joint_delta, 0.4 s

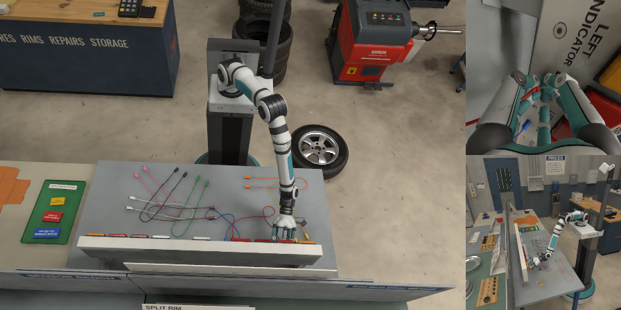R joints -30 69 81 53 -40 9, 782 263 997, 87 -10 -48, 32 -62 71, 4, tips 0 -15 145, 5 -8 142, 4 2 140, -3 9 142, -13 5 143. Torso joints 895. Base. Camera 1206 4 2393, -55 1 -84, -3 100 4

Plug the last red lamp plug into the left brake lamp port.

R498492517489490515511t500525482i477513478m486483481r514476478l531498477 B501500500
